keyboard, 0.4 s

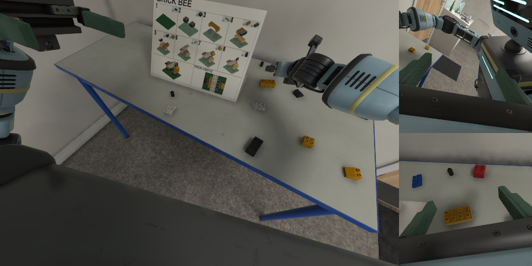R 333 364 530, 12 55 83, 99 0 -15, 107. L -155 91 215, 91 7 -41, -37 -33 -87, 110. Base. Camera 451, 0 84 54, 100 0 0

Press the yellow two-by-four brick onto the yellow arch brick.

R> a23 f20 w9 q1
